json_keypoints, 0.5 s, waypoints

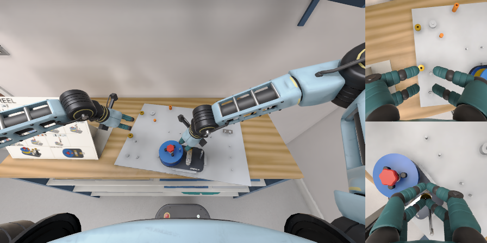R 391 -24 97, 19 18 -97, 68 -73 0, 0, tips 19 -6 130, 19 7 130, -19 5 130, -19 -8 129. L 463 265 145, 41 -11 -90, -25 -97 0, 21, tips 19 18 109, 19 -18 109, -19 -19 109, -19 19 109. Base. Head 0 52. Camera 128 1 582, 62 0 -78, 0 -100 0
{"right": {"points": [368.6, -45.5, 213.5, 384.2, -17.1, 97.5, 397.9, -31.7, 97.5], "thumb": [18.6, -6.1, 130.2], "index": [18.6, 7.1, 130.5], "middle": [-18.6, 5.0, 129.6], "ring": [-18.6, -7.8, 129.5]}, "left": {"points": [413.7, 278.5, 253.0, 458.3, 245.8, 144.6, 468.6, 285.0, 144.6], "thumb": [18.5, 18.2, 108.9], "index": [18.6, -18.5, 109.2], "middle": [-18.6, -19.0, 108.9], "ring": [-18.6, 18.6, 109.0]}, "base": [0.0, 0.0, 0.000], "head": [0.001, 0.899]}

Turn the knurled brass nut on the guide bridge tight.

{"right": {"points": [365.1, -25.3, 209.7, 397.9, -31.8, 94.0, 388.1, -49.3, 94.0], "thumb": [18.6, -4.7, 129.7], "index": [18.6, 3.3, 128.9], "middle": [-18.6, 1.3, 128.7], "ring": [-18.6, -5.2, 128.7]}, "left": {"points": [413.9, 278.4, 253.3, 458.5, 245.7, 144.8, 468.8, 284.9, 144.8], "index": [18.6, -18.6, 108.6], "middle": [-18.6, -19.0, 108.8], "ring": [-18.6, 18.5, 109.1]}, "base": [0.0, 0.1, 0.000]}
